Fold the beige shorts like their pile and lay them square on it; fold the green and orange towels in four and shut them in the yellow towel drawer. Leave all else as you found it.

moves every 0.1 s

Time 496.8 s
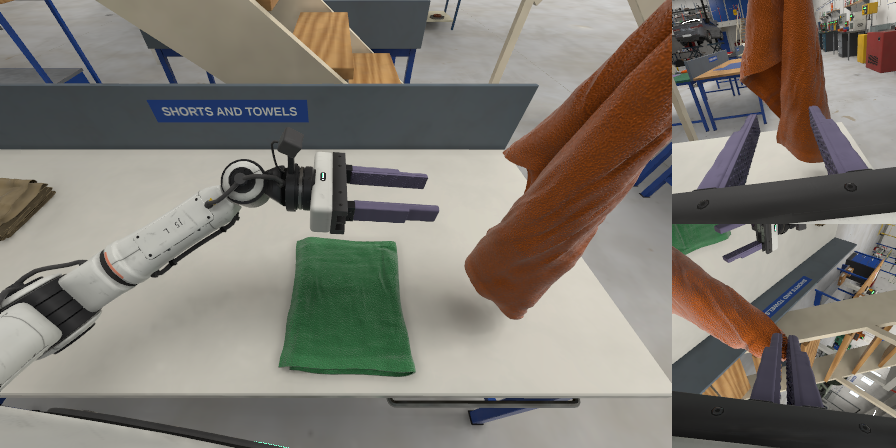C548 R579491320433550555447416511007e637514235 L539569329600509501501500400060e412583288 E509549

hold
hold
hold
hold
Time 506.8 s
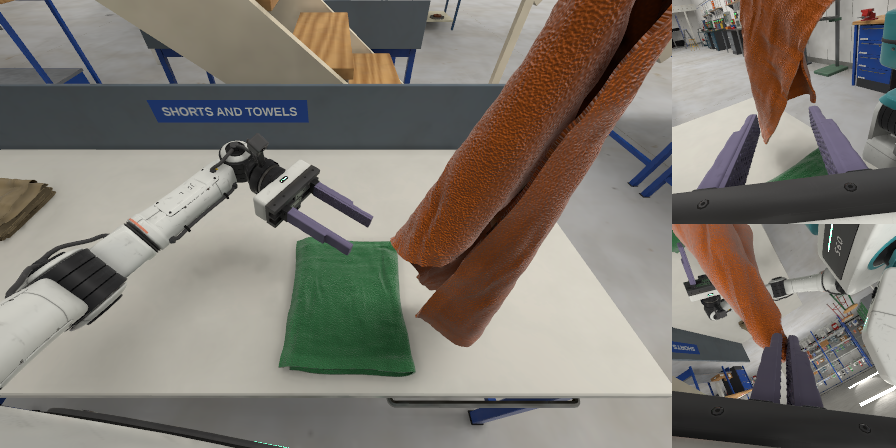C548 R549488299415553497467443425007e627511259 L514587325584517448448500415060e419579296 E509549

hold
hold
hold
L499501492500500500497
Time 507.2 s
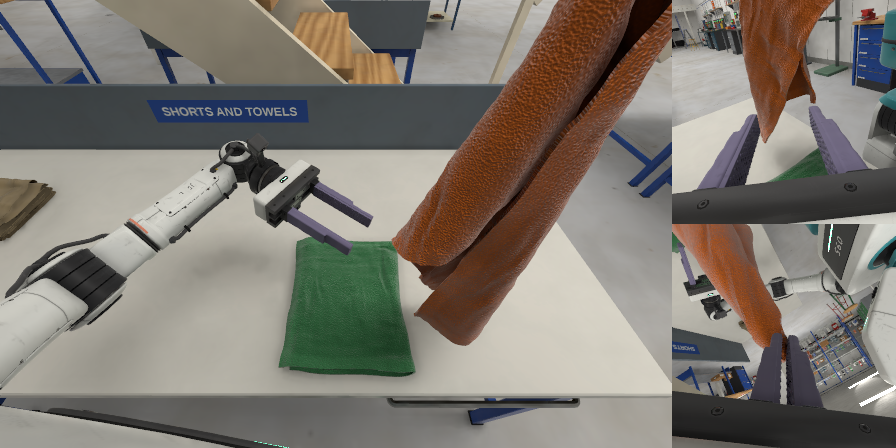C548 R549488299415553497467443425007e627511259 L514587325584517448448500415060e419579296 E509549

L498502485500499501500
R499500500 L498503481
L500503480501500501495
L502503479501500501500
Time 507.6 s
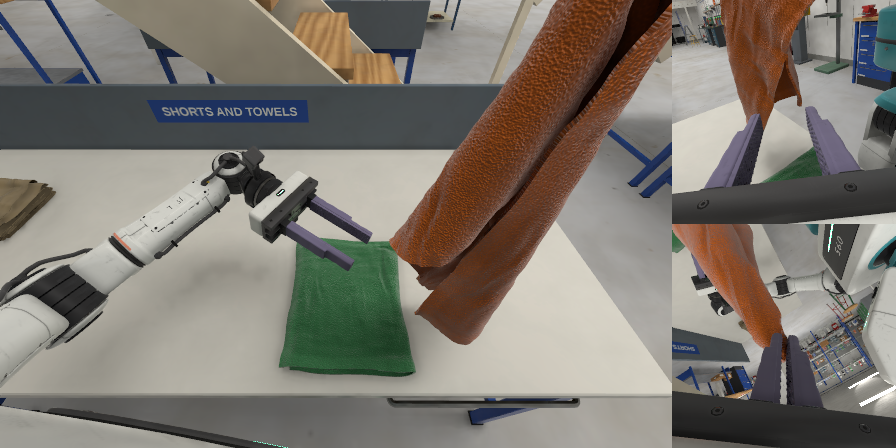C548 R549489300415553497467443425007e627511259 L514589317584519450449500414052e414582291 E509549

L504504478501499501497
L508505477501499501500
L513506477500500502500
L519507479500500502500
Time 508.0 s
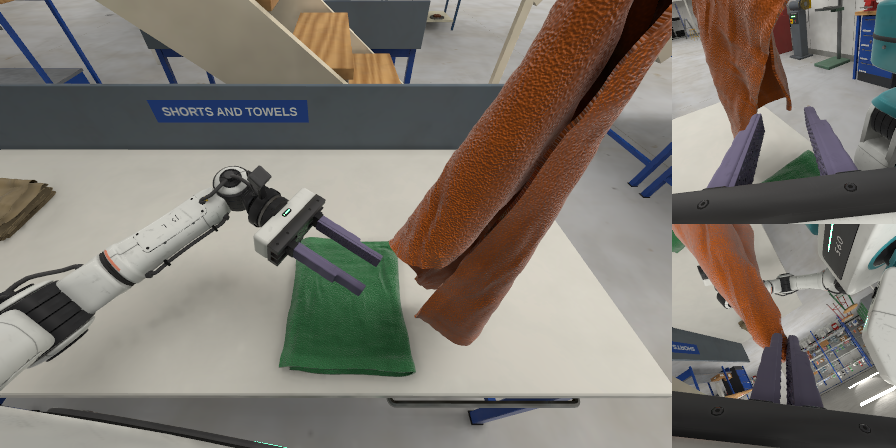C548 R549489300415553496467443425007e627511259 L519591307584522451450499414049e410584286 E509549

L524507481501500501496
L525507483501500501500
L525507484501500501500e510503503
L523506485
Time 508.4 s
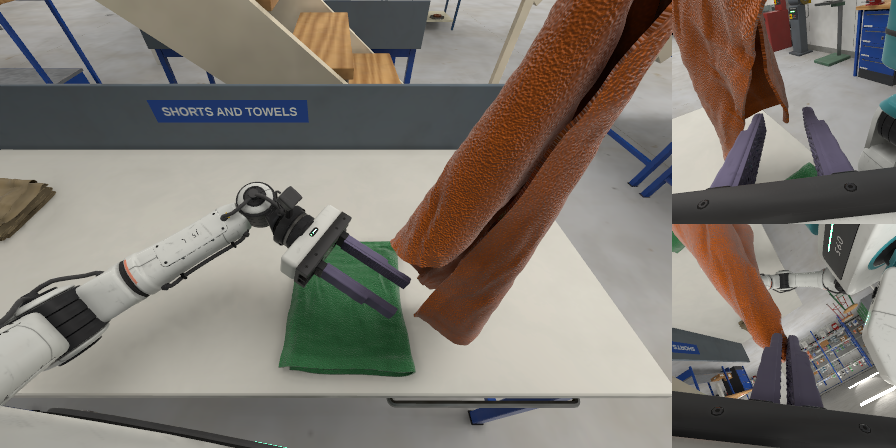C548 R549489300415553496467443425007e627511259 L530594299584524451449500414045e414586286 E509549

L521505487
L519505489
L517505490
L515505491
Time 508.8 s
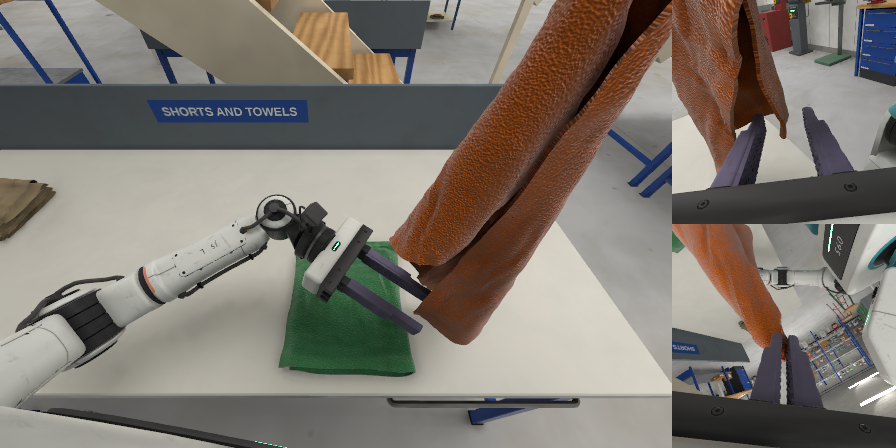C548 R549489300415553496467443424007e627511259 L538596295584524451450500414045e418589286 E509549

L512504493
L507502496
L502501499500500501500
hold
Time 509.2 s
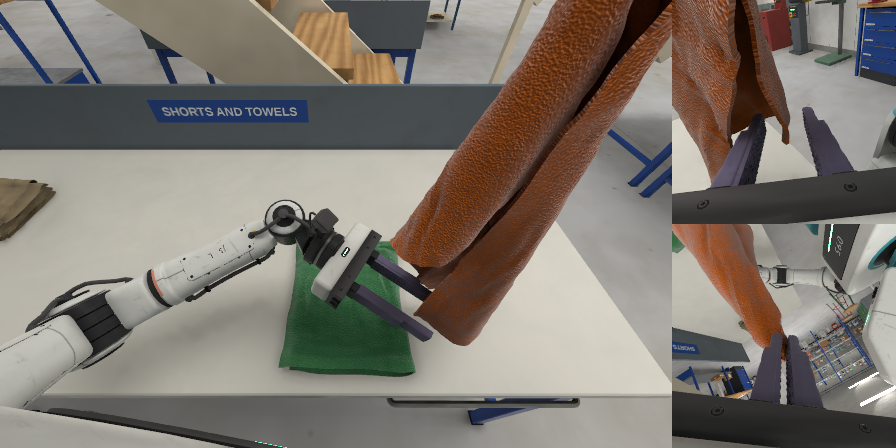C548 R549489300415553497467443424007e627511259 L540597293584524451450500414045e421589287 E509549

L500500500
hold
L500500500500500500485
L499500499
L499500498500500500470
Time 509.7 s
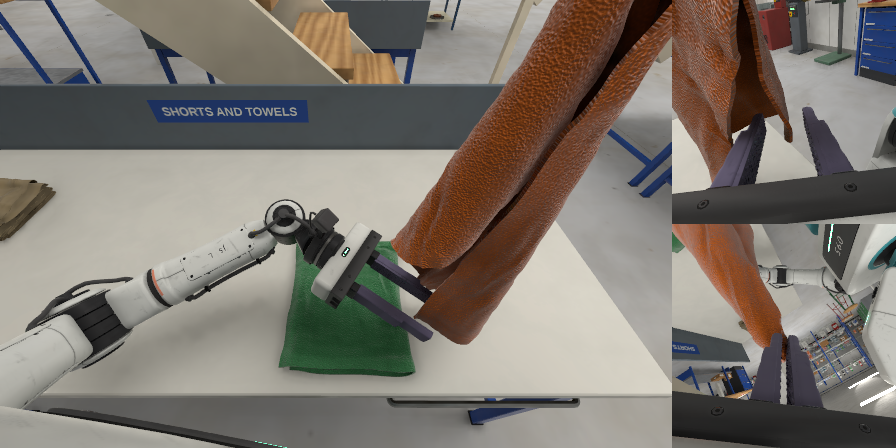C548 R549489300415553497467443425007e627511259 L540597293584524451449499414045e420589287 E509549

L499500498
hold
hold
L500500500500500500485
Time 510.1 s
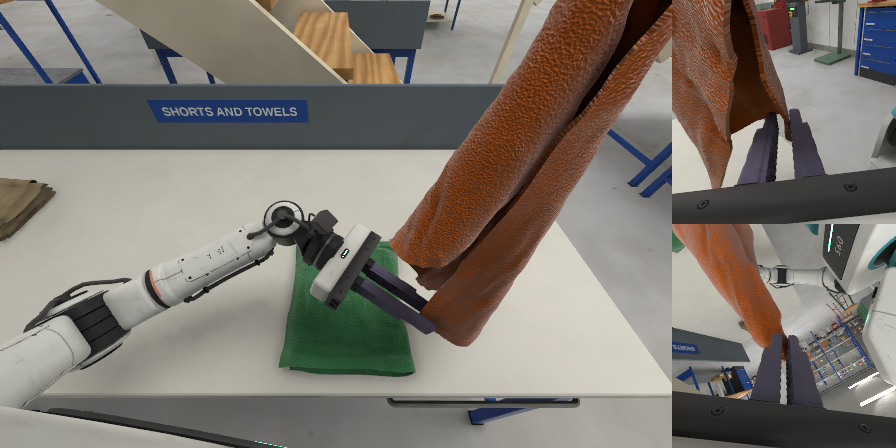C548 R549489300415553497467443425007e627511259 L540597293584524451450500414015e420589286 E509549

hold
hold
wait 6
R502500501 L499499501
R508500503499503501500 L498497504501499502500
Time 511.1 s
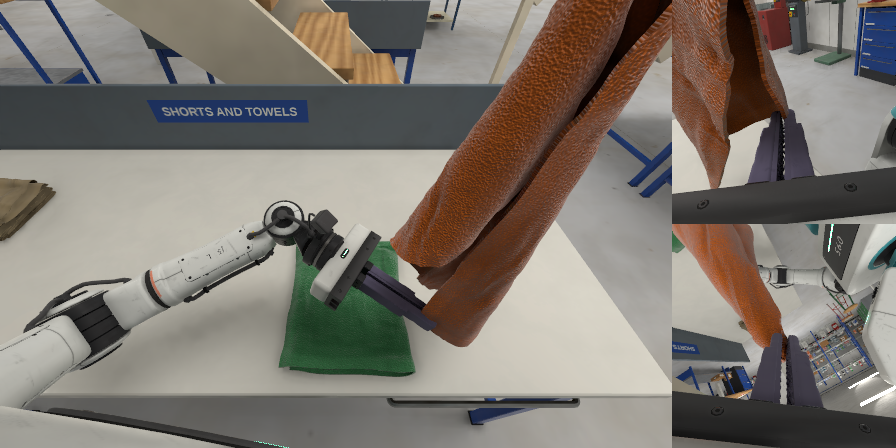C548 R549489300415553497467443424007e627511259 L540597293584524451449500414003e420589286 E509549

R515500506497506502500 L497494507503497504500
R520501508496508502500 L496492508503497505500
R520501508496509502500 L496492509503497505500
R520502509495509501500 L496492510503496505500
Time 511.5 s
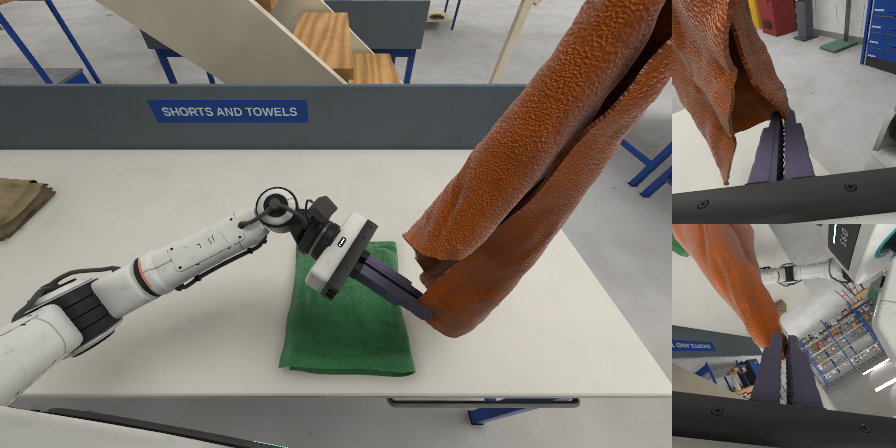C548 R557489303414551503461438432007e630513256 L538594296584532456453500412003e417585289 E509549

R521502509495509501500 L496492510504496506500
R522502510495509502500 L495491511504496506500
R523503510495510502500 L495491511504496507500
R525504511495511502500 L496490511504496507500
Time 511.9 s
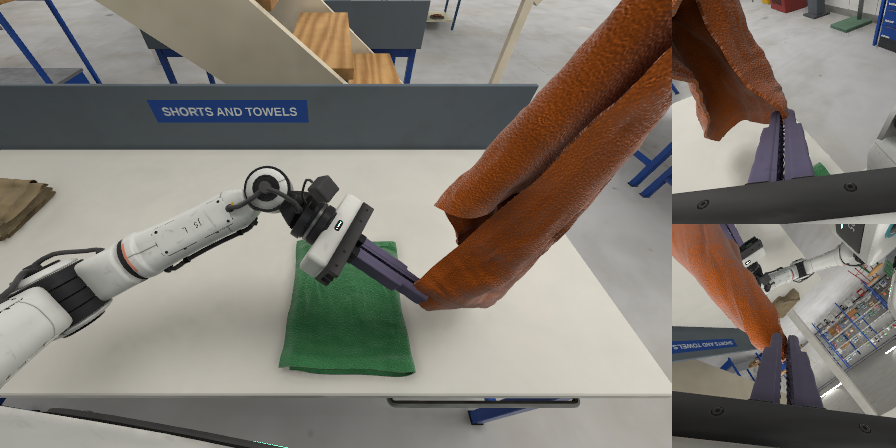C548 R566490307414549511454432443007e632515252 L536590301583542463459501409003e415579293 E509549

R525504512494511502500 L495489512504495507500
R526504512493512502500e504501490 L495488513505495508500
R527505513493513502500e505501487 L495488514505495508500
R529506514494513503500 L496487515505495508500
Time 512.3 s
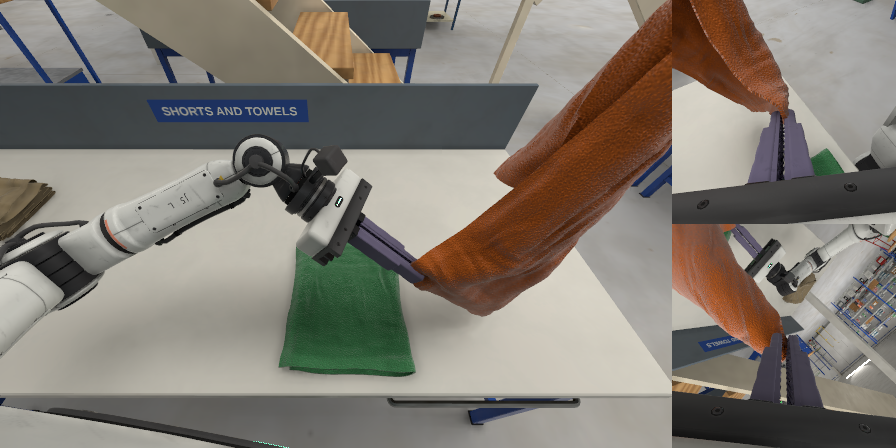C548 R578492313415548522447426459007e634516248 L534585306579554472465503406003e414572298 E509549

R529508514493514503500 L496486516506494509500
R530510515492515502500 L497485516506494510500
R531510515492515502500 L497484516506494510500
R532511515492515503500 L497485517506494510500
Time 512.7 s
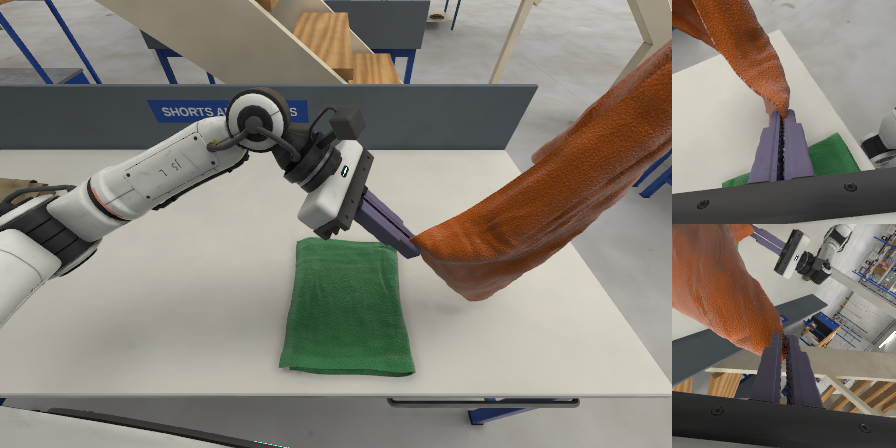C548 R591496319419548535444420479007e636518244 L533579313573567484473506404003e417562305 E509549

R532513515492516503500 L497485518506493510500
R531515515492516503500 L498484518506493510500
R531516515492516503500 L498484518507493510500
R530518517492517503500 L499484518507493511500
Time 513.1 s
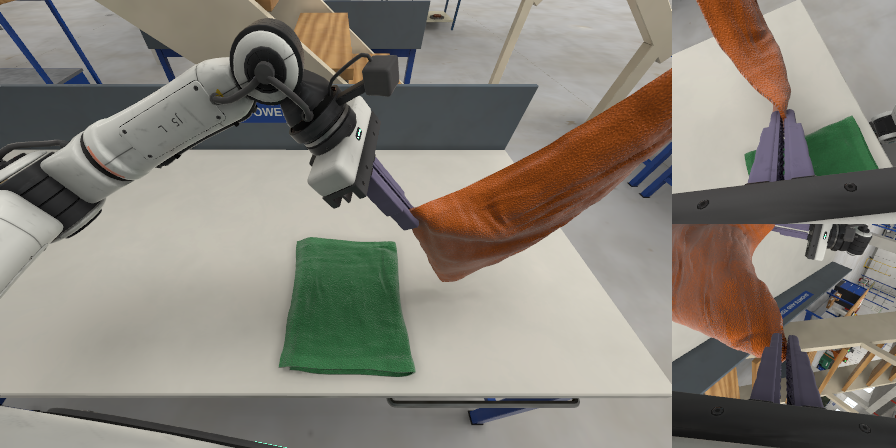C548 R605502326427549547445416503007e637520241 L531572321562578497481512403003e422550310 E509549

R530519517492517503500 L500484519507493511500
R529520516492516503500 L501484518506494510500
R528521515491516503500 L501485518506494510500
R527522515492516503500 L502486518506494510500
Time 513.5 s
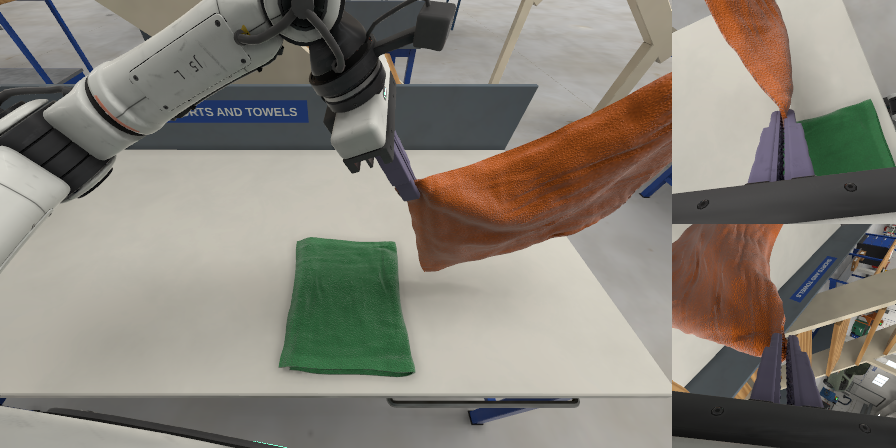C548 R617511333437553557453416526007e638522239 L531565329549587510488518402003e431538314 E509549

R526522515492515502500 L502486517507494510500
R524522514492514502500 L503486516507494509500
R522522514493514502500 L503487516506494509500
R521523513493514502500e501500497 L503488516505494509500
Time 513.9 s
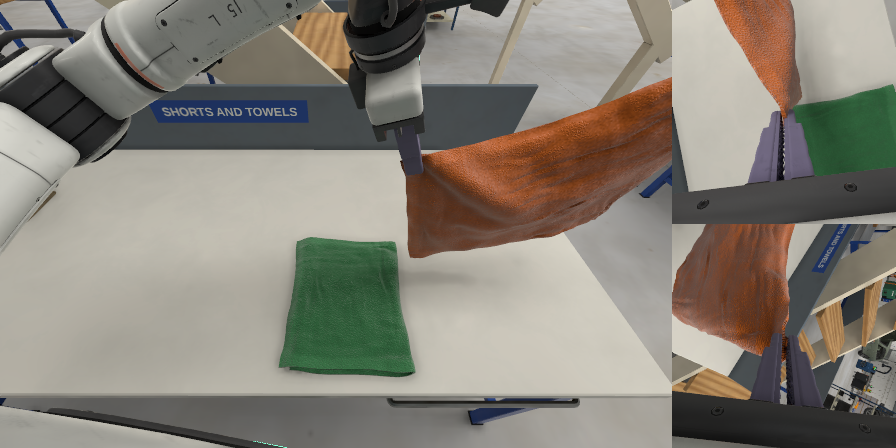C548 R628521339448558563464418545007e638523239 L533559336534591522493525403003e441527315 E509549

R520522512494513502500 L504488515506494508500
R518520511494513503500 L504488514506495508500
R517520511494512502500 L505489513505496507500
R515520511494511502500 L505490512504496507500
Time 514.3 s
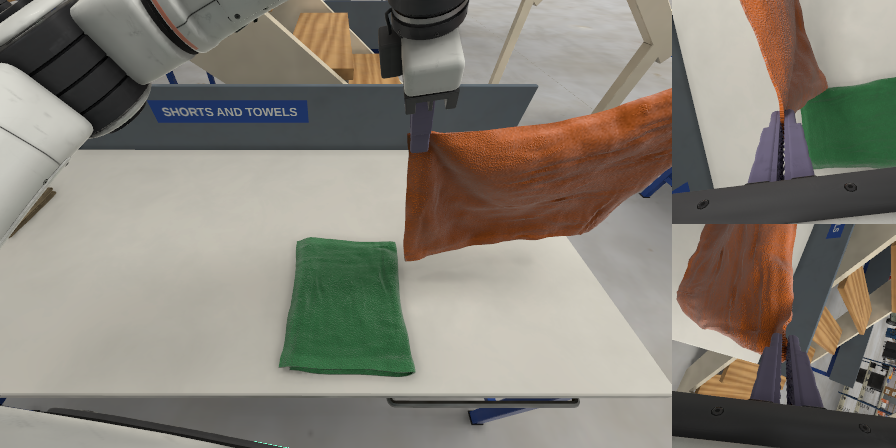C548 R636530345459562566477422559007e638524239 L534554343521593530497532405003e451519314 E509549

R513519510495511502500 L505490512505495506500
R512518510495510502500 L505490511505496506500
R512518508495509501500 L505491510504496506500
R511517509496509501500 L506492510504496505500
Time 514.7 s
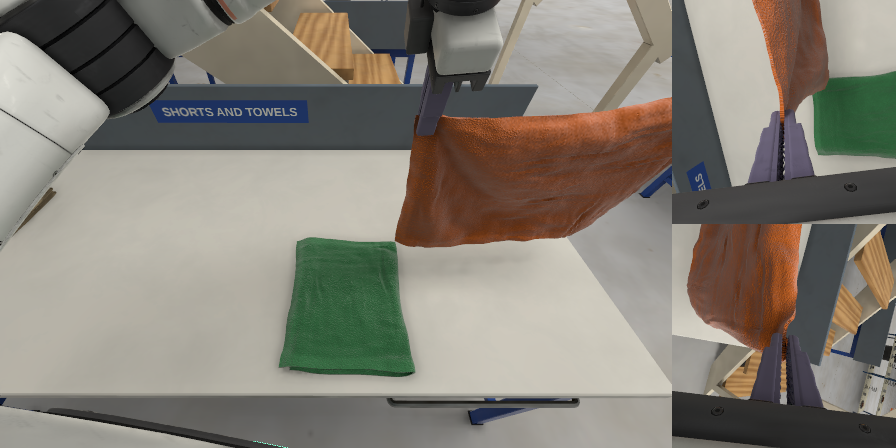C548 R641539349467567567488427567007e638525241 L537550347510593537500537407003e460513311 E509549

R511516508496509501500 L505492510504497505500
R510516508496508502500 L505492510504497505500
R509515507496507502500 L505492509503497505500
R505509504497505501500 L503495505502498503500
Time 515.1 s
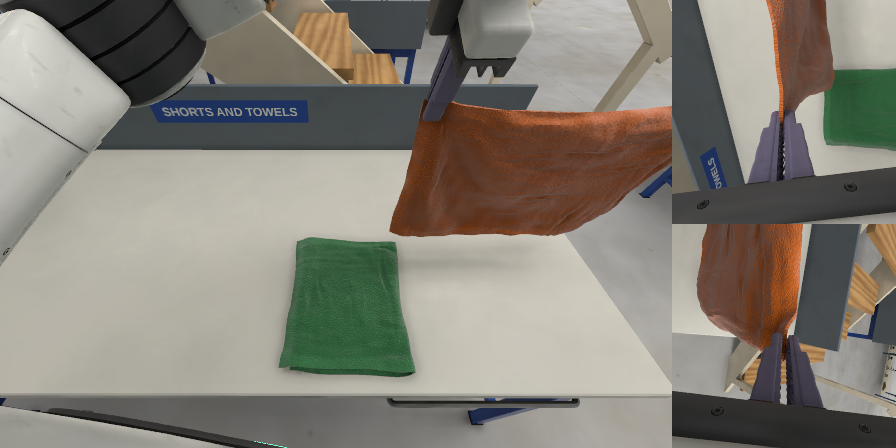C548 R646546352473570566498431572007e637525243 L539547352500591541501541409003e469509307 E509549

R502503501
L499500500
hold
E498500
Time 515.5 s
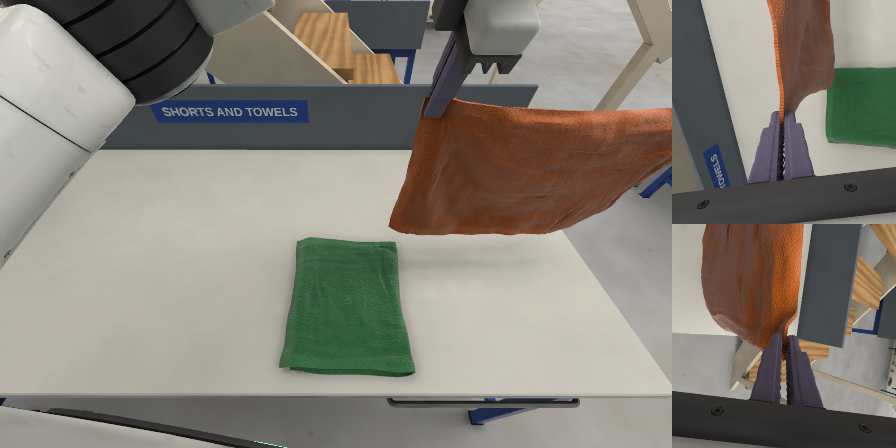C548 R646547353474571566500432573007e637525243 L539547352500591542501542409003e470509306 E509549

E483498
E455496
E423493
E400491
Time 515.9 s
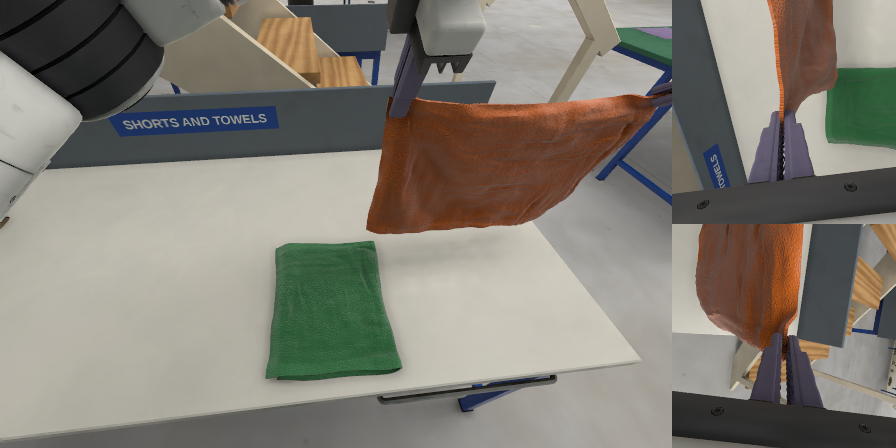C548 R626547373464571561489432572007e634526263 L521547356493591541515542410003e459509300 E500548

E397491
E414492
E446495
hold
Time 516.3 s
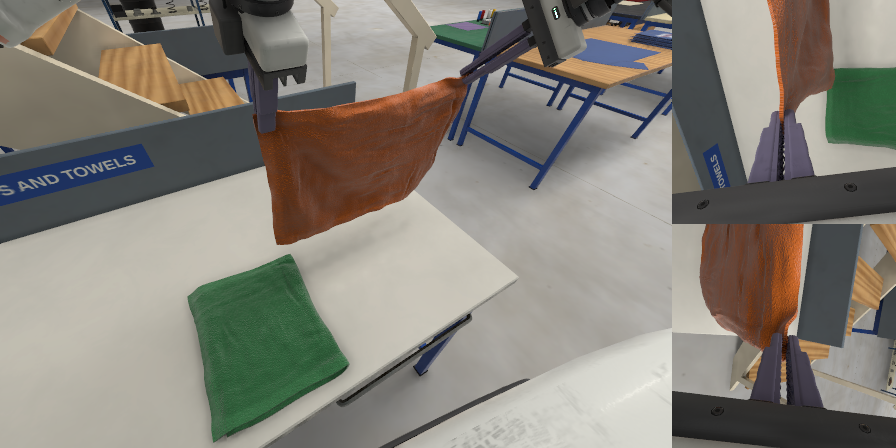C546 R565547408444571543462432563007e614526309 L473547352478591536548542423003e438510278 E478546

hold
hold
hold
hold
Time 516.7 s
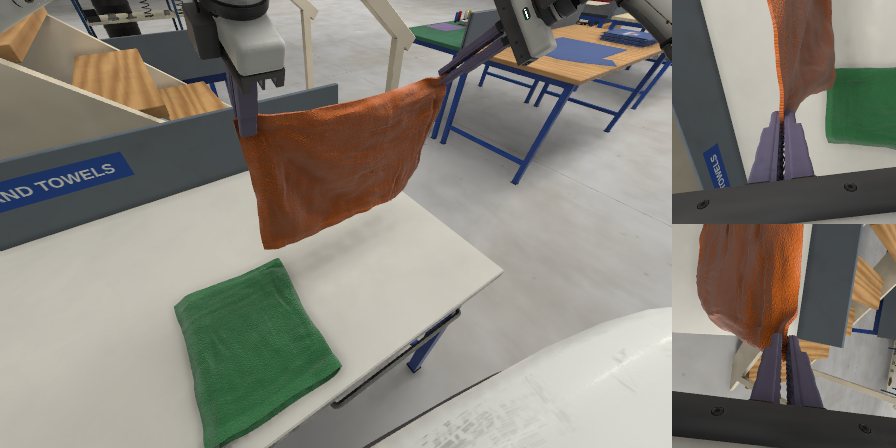C545 R559547410442571541460432562007e611526313 L469547351477591535550542424003e436510275 E476546

hold
hold
hold
hold
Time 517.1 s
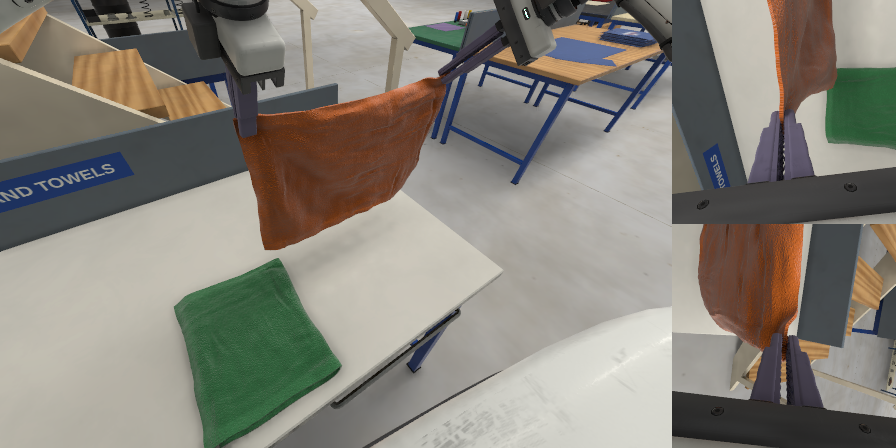C545 R559547410442571541460432562007e611526313 L469547351477591535550542424003e436510275 E476546

hold
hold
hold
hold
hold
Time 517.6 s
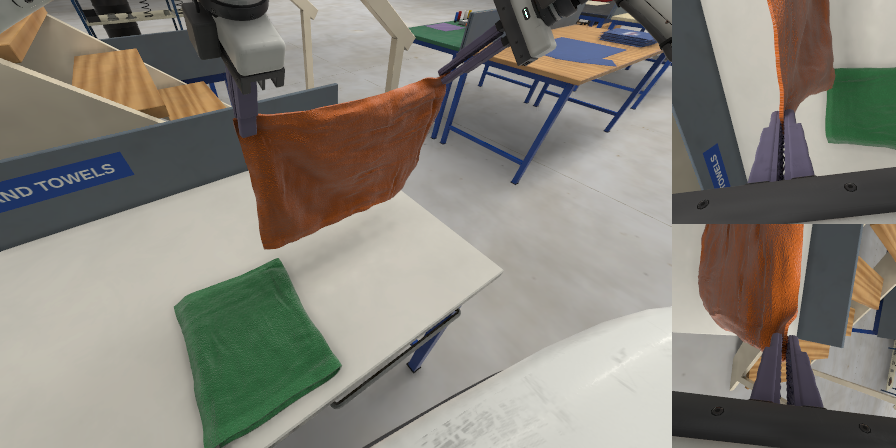C545 R559547410442571541460432562007e611526313 L469547351477591535550542424003e436510275 E476546

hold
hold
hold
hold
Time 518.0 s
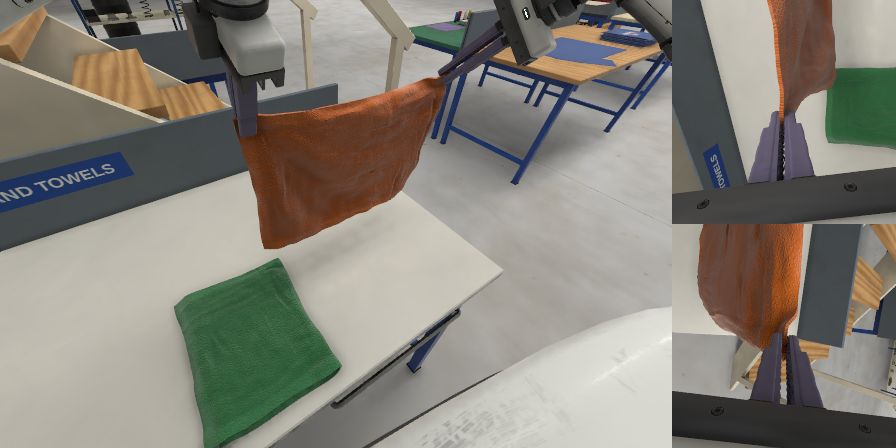C545 R559547410442571541460432561007e611526313 L469547351477591535550542424003e436510275 E476546

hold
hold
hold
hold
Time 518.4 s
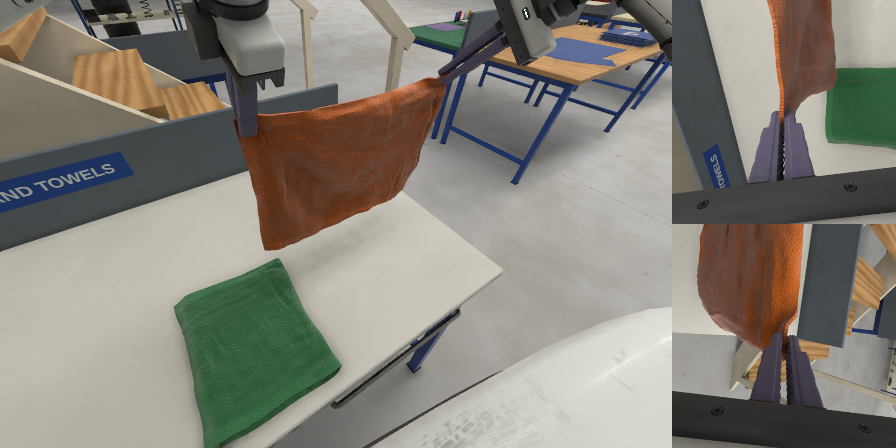C545 R559547410442571541460432561007e611526313 L469547351477591535550542424003e436510275 E476546

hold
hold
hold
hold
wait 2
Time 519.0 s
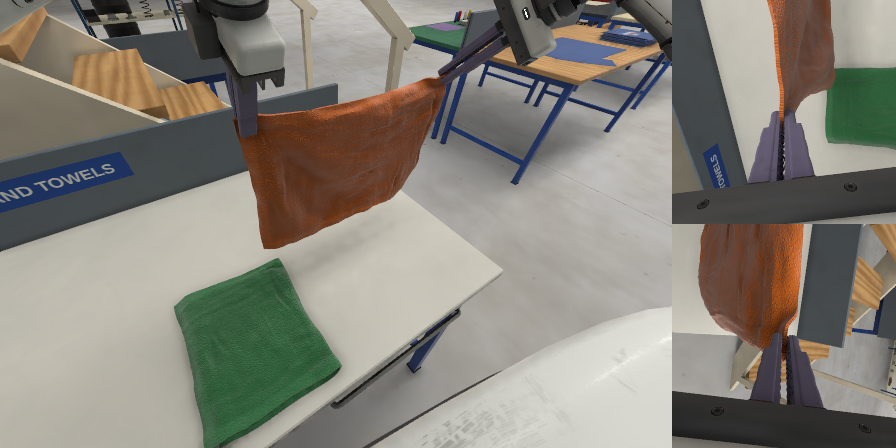C545 R559547410442571541460432561007e611526313 L469547351477591535550542424003e436510275 E476546

R496505508501500500500 L496505508501500500500
R493510516 L493509516502501500500
R492513519501500501500 L492513519503501500500
R492513517 L492513517503501500500
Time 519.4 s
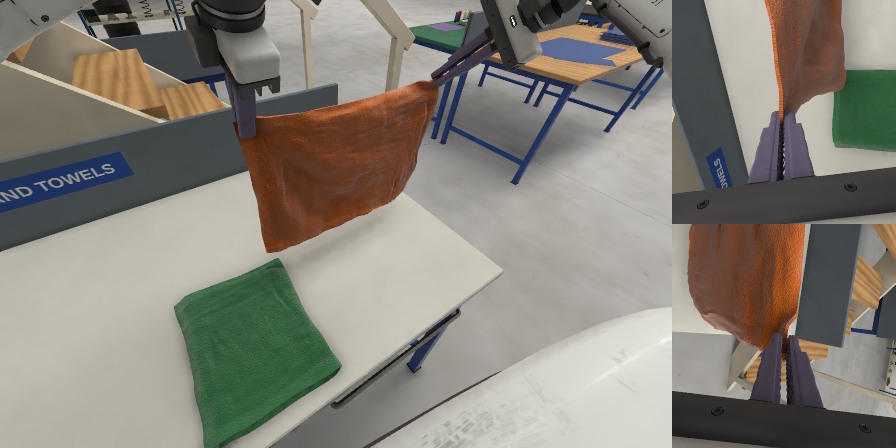C546 R557551415442570542460431561007e607527316 L467551356477590537550543425003e436512276 E476546

R494514513501500501500 L494514513503501500500
R495514511 L495515510503501499500
R498517507501501500500 L497517507503501499500
R499519503 L499519503503501499500
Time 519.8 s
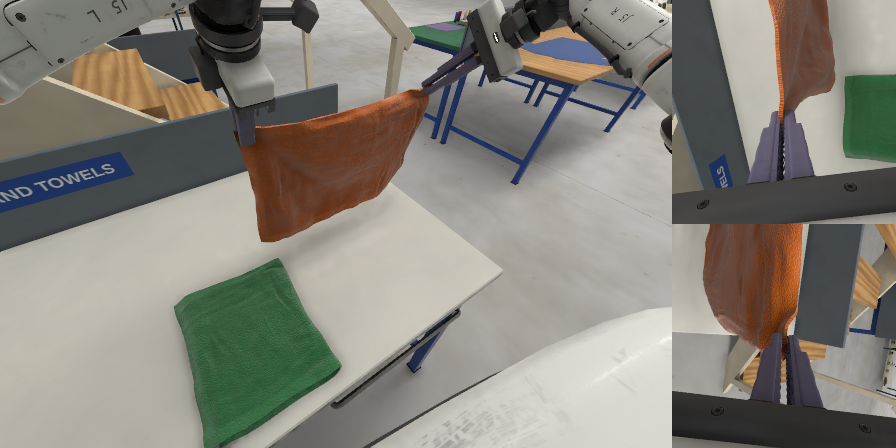C546 R554558420441569543461430560007e604529319 L465558361479589541549546426003e433516277 E476546

R503523497500501499500 L503522497502501499500
R505525493 L504525493502501498500
R506527491499501498500 L506528490501501498500
R507528489498501498500 L507528489501502498500
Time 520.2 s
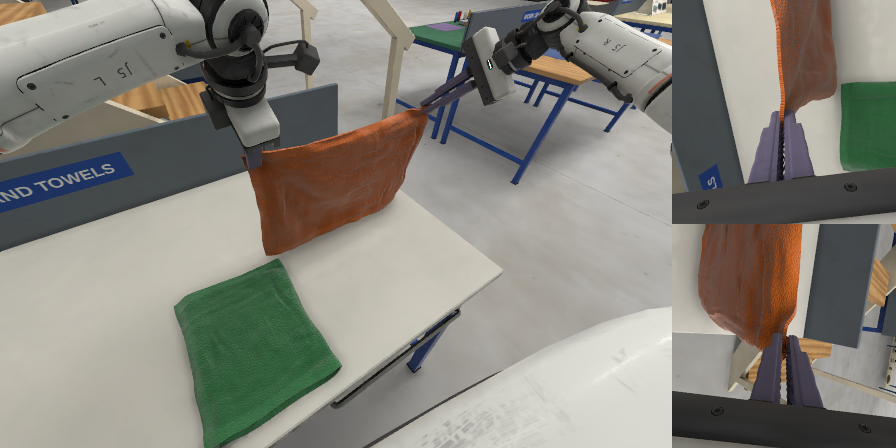C545 R556568418443570543461431561007e608533316 L467569359482588544549547426003e427522276 E476546

R508529487498500498500 L508528487501501497500
R510528485498500499500 L510528485500501497500
R511527483498500498500 L510528483500501498500
R512527481498501498500 L512528481500501498500
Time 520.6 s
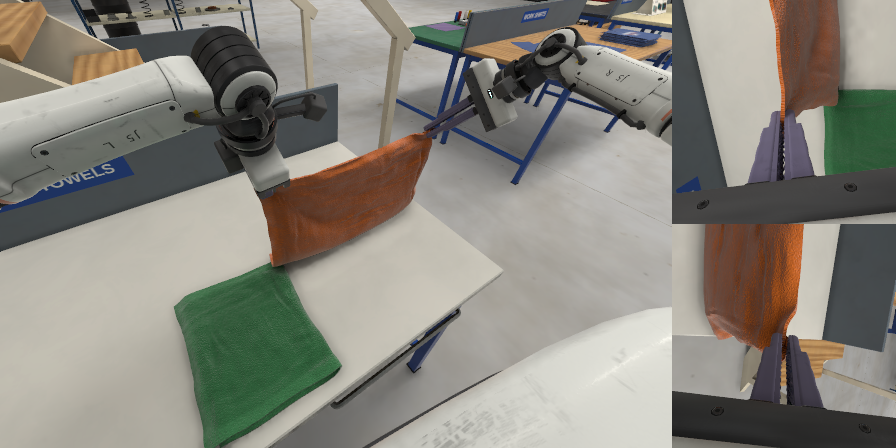C545 R560581411445573541459434563007e614536310 L471581352486588545549546426003e422529275 E476546

R513527480498501498500 L513527479500501497500
R514527478498500498500 L514527478499501497500
R515527476498500498500 L515527477499501497500e495519497
R516527476498500498500 L516526477500501497500
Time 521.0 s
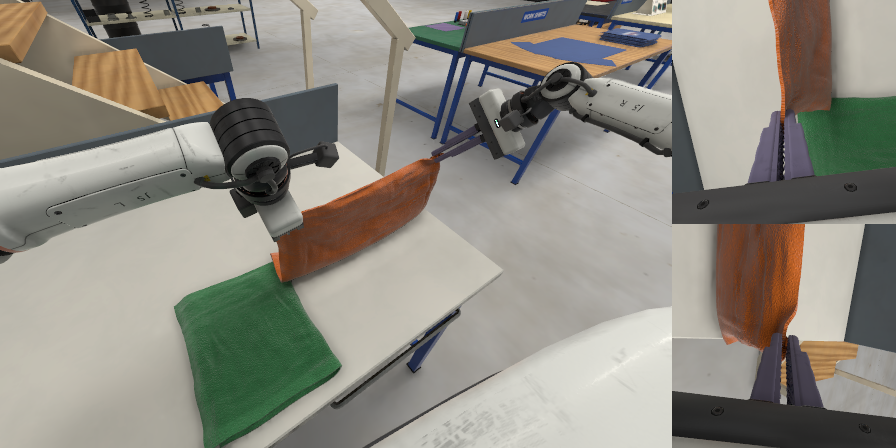C545 R566593402448575540458437565007e622538303 L477593343490589545550543425003e419537274 E476546

R515526477498500498500 L515525477500501497500
R515526477498501498500 L515525477500501498500
R515524478498501498500 L514524477499501498500
R514523478498500499500 L514523478499501497500
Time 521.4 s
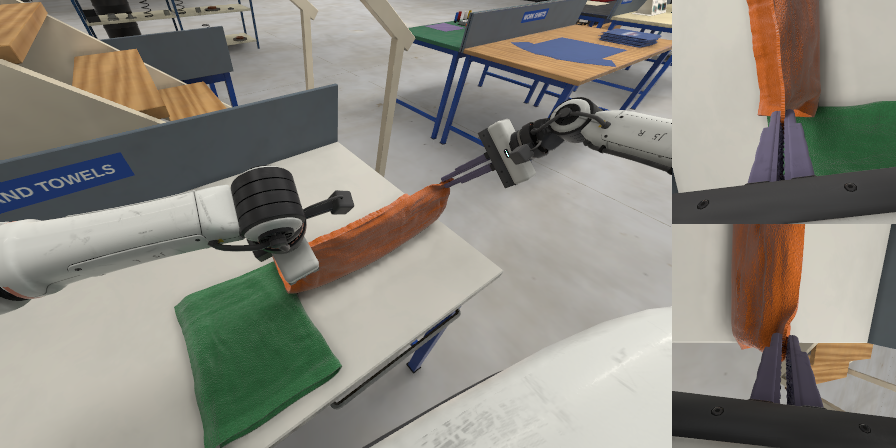C545 R573604392450578538457439567007e627537295 L484604333494589545550542424003e418544273 E476546

R513523479498500498500 L513522480500501497500
R512523481498500498500 L512521481500501497500
R511520482498501498500 L512520481499501497500
R512519482498501498500 L512518482499501497500
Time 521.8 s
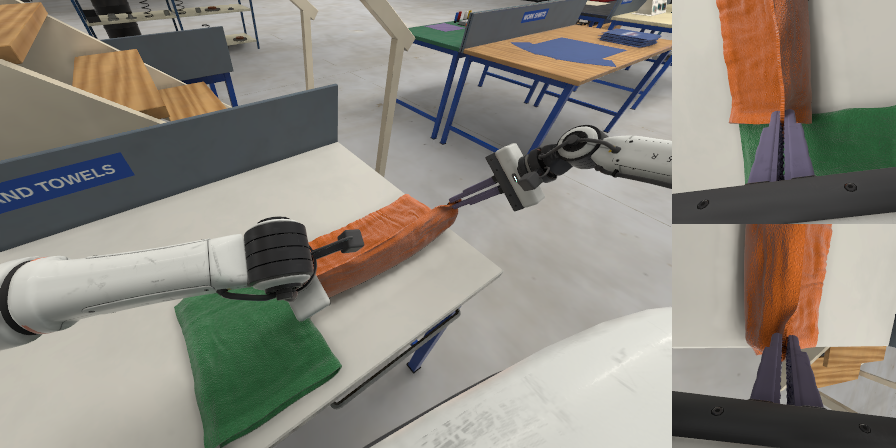C545 R578614383453580537456442568007e630536290 L489613325499589545551539423003e418550272 E476546

R511518483498500498500 L511517483
R511517484498500498500e504501493 L510515484500501498500
R510516485498500498500e504501493 L509514485500501498500
R509515486e503499494 L509514486500500498500
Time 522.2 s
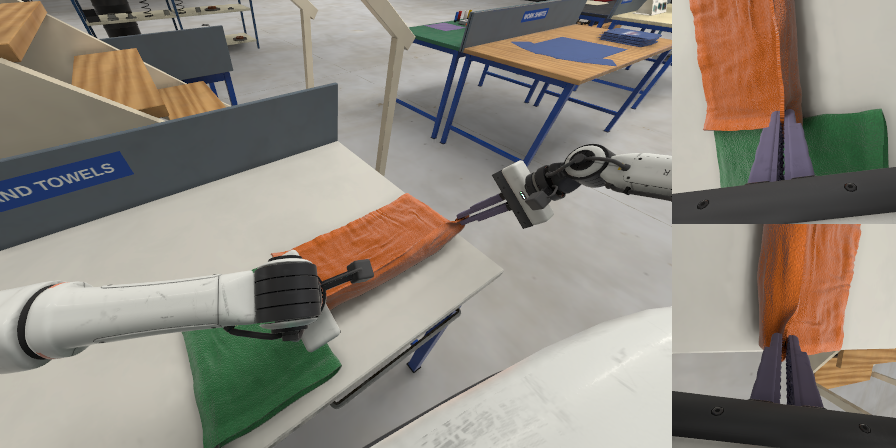C545 R583621376455582535454445570007e632535287 L494619317502590544551537422003e419554271 E476546

R508513487499500499500e503498495 L509512487500500498500
R509514487499501498500e503499495 L508512487499501498500
R508513487499501498500e503499495 L508512487499501498500
R507511488499500499500e502499496 L507510489
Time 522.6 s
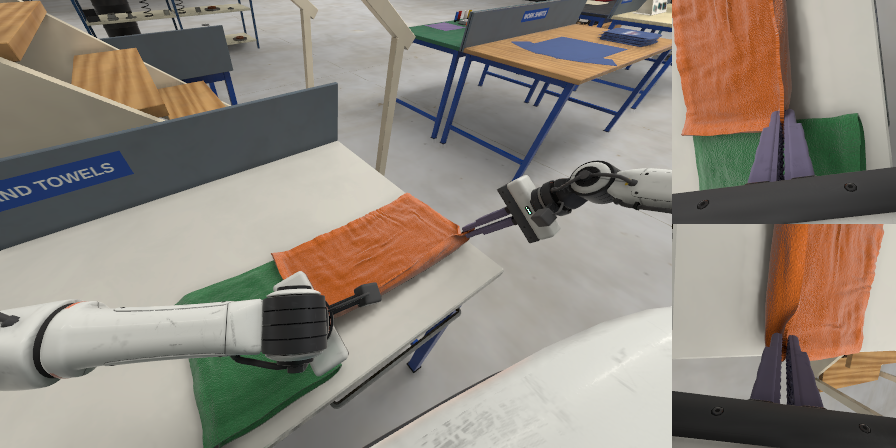C545 R586626371457584534454447571007e633534284 L497625312505590544551535422003e420559270 E476546

R505506494e501499498 L505506493500500499500
Re500500500
hold
R500500500
hold
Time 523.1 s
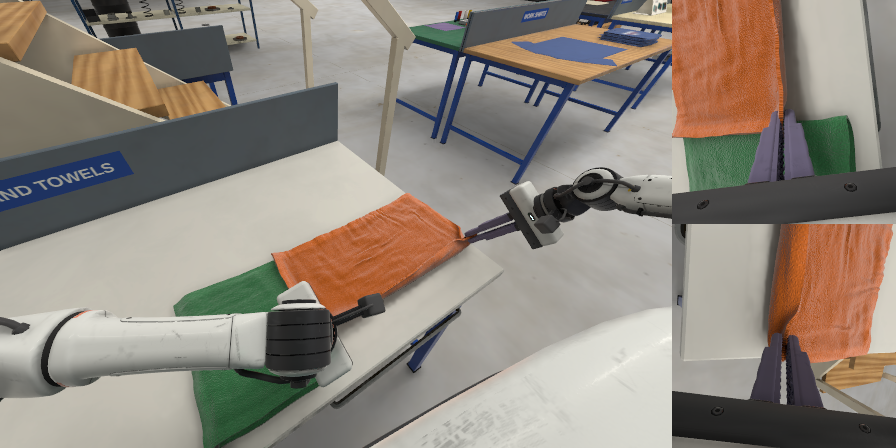C545 R588628369457584534453448571007e633534283 L499626310506590544552535422003e421560270 E476546

hold
hold
L499499500
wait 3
R503503496499500499500 L503503496500500499500
